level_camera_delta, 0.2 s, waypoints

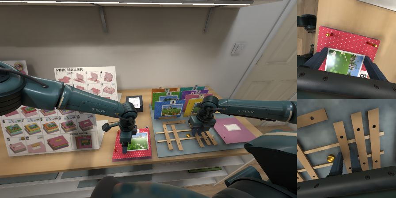R 265 483 323, 1 100 0, 100 -1 8, 19. L -115 476 273, -17 98 0, -8 -1 100, 94. Base. Camera 512, 0 61 80, 100 0 0

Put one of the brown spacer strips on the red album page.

R500500500500500500481 L500506500500500500490 B500500500
